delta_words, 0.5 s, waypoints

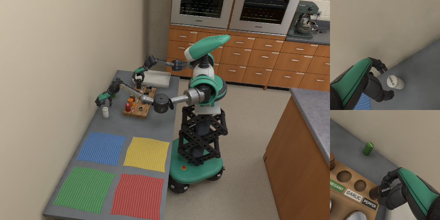R -144 1088 1737, 1 100 0, -98 1 19, 33, tips 16 22 124, 24 69 125, 7 70 125, -10 43 56, -22 42 51. L -354 1084 1382, 0 100 0, 100 0 -4, 58, tips 15 -10 125, 24 -84 125, 6 -83 125, -10 -40 66, -22 -39 59. Base. Camera 1190, 4 62 78, 100 -7 0

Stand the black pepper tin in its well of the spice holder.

R down 10 away 1 close 15t502519495i499490497m500491497r500500501l501500500 L right 0 open 1t500500500i500500500m500500500r500500500l501500499 B500500500
